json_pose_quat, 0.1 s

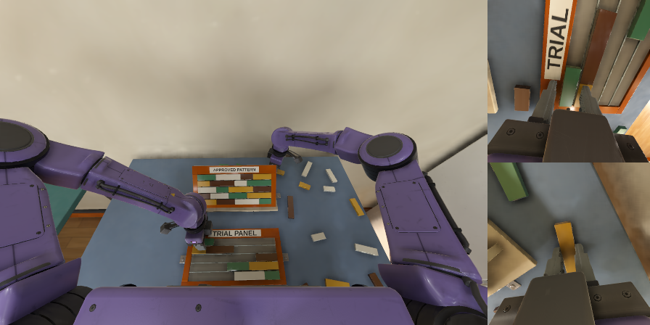R 598 -154 19, 0 0 -100, 91 -42 0, 22. L 269 148 30, -15 -1 -99, -99 -2 15, 40. Base. Head 0 52. Camera 124 0 666, 62 0 -78, 0 -100 0
{"right": {"position": [0.598, -0.154, 0.019], "rotation": [0.000, 0.842, 0.539, 0.002], "gripper": 0.022}, "left": {"position": [0.269, 0.148, 0.030], "rotation": [0.056, 0.711, -0.699, -0.053], "gripper": 0.040}, "base": [0.000, 0.000, 0.000], "head": [0.001, 0.902]}

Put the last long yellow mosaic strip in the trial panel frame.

{"right": {"position": [0.599, -0.154, 0.023], "rotation": [-0.001, 0.841, 0.540, 0.001], "gripper": 0.013}, "left": {"position": [0.270, 0.148, 0.032]}}
